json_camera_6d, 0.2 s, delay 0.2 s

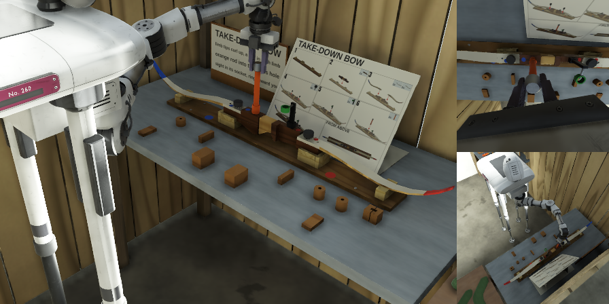R 93 -266 1632, -2 85 52, 88 26 -39, 29. Base. Camera 1682, 1 -85 -53
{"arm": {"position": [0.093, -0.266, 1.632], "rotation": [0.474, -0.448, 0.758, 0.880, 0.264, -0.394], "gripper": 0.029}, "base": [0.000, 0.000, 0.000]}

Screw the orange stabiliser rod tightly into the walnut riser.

{"arm": {"position": [0.093, -0.266, 1.632], "rotation": [0.989, -0.058, 0.132, 0.143, 0.519, -0.843], "gripper": 0.000}, "base": [0.000, 0.000, 0.000]}
